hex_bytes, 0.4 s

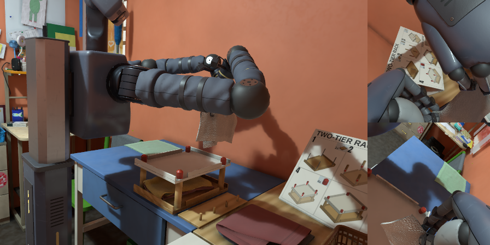R 104 131 960, 6 100 -6, -71 8 70, 0, tips 14 36 125, 20 52 125, 4 51 127, -13 49 123, -28 50 110. L 192 128 1045, 6 100 -6, -71 8 70, 0, tips 15 -34 124, 22 -48 125, 4 -46 125, -13 -47 122, -28 -49 109. Base. Camera 432, 1 18 98, 100 -7 0

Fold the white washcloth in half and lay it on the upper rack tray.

7F47FE8018158057FEFFF8008008008008008008008008008008008008008008007FE7FF801800800800FFF80080080080080080080080080080080080080080080052A800801
